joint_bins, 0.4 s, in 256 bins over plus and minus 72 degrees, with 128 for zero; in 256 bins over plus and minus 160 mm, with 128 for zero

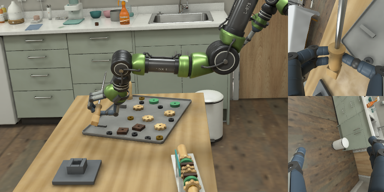R joints 6 -15 135 19 -97 30, 496 -230 241, 83 -12 -54, 38 -58 72, 126, tips 0 -75 146, 12 74 147, -12 74 147. L joints 50 16 80 16 -89 5, 505 647 95, 59 46 -67, -24 -68 -69, 19, tips 0 18 128, 12 -17 130, -12 -19 130. Torso joints 753. Base. Camera -695 1393 675, 72 -59 -35, -65 -76 -6

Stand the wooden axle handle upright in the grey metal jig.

128 128 128 128 128 128 255 128 128 128 128 128 128 128 128 128 142 124 128 150 141 127 7 128 128 128 128 128 128 128 128 128 128 128 128 128
